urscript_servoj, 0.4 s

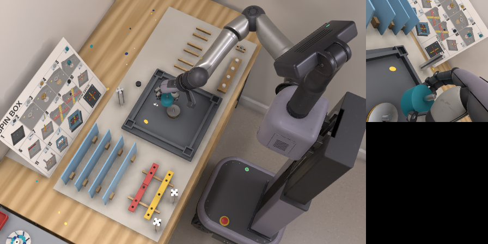R joints 85 40 81 118 -136 -68 75, 476 -8 121, 1 0 -100, 97 25 1, 41, tips 13 13 105, 20 66 105, 5 66 105, -9 36 47. Torso joints 799. Base. Camera 174 701 1608, 13 -40 -91, -90 -43 6
servoj([1.4892, 0.7066, 1.4053, 2.0638, -2.3675, -1.1798, 1.3049])
rq_move(126)
set_thumb([0.013, 0.013, 0.105])
set_index([0.020, 0.066, 0.105])
set_middle([0.005, 0.066, 0.105])
set_ring([-0.009, 0.036, 0.047])
set_torso([0.799])
set_base([0.000, 0.000, 0.0000])

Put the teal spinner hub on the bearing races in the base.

servoj([1.4566, 0.7263, 1.3691, 2.1464, -2.4417, -1.1998, 1.3847])
rq_move(173)
set_thumb([0.015, 0.033, 0.100])
set_index([0.019, 0.055, 0.103])
set_middle([0.005, 0.056, 0.102])
set_ring([-0.009, 0.036, 0.046])
set_base([0.000, 0.000, 0.0001])
